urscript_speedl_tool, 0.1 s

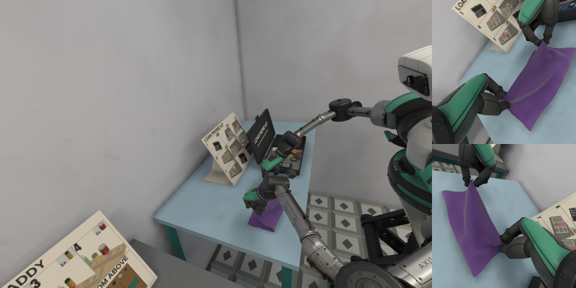R 176 602 753, 2 100 -1, -100 2 -8, 0, tips 15 40 125, 24 50 125, 6 50 127, -10 43 56, -22 42 51. L 85 599 582, 2 100 -1, 56 -2 -83, 0, tips 15 -39 125, 24 -50 125, 6 -49 125, -10 -43 56, -22 -41 51. Base. Camera 669, -6 44 90, 99 15 0

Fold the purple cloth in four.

speedl(in_tool([-0.036, 0.057, 0.087, 0.21, 0.10, -0.01]), a=5) # right
rq_move(255) # right
set_thumb([0.000, 0.000, 0.000]) # right
set_index([0.000, 0.000, 0.000]) # right
set_middle([0.000, 0.000, 0.000]) # right
set_ring([0.000, 0.000, 0.000]) # right
set_little([0.000, 0.000, 0.000]) # right
speedl(in_tool([-0.028, -0.065, 0.090, -0.29, 0.19, 0.03]), a=5) # left
rq_move(255) # left
set_thumb([0.000, 0.000, 0.000]) # left
set_index([0.000, 0.000, 0.000]) # left
set_middle([0.000, 0.000, 0.000]) # left
set_ring([0.000, 0.000, 0.000]) # left
set_little([0.000, 0.000, 0.000]) # left
set_base([0.000, 0.000, 0.00])
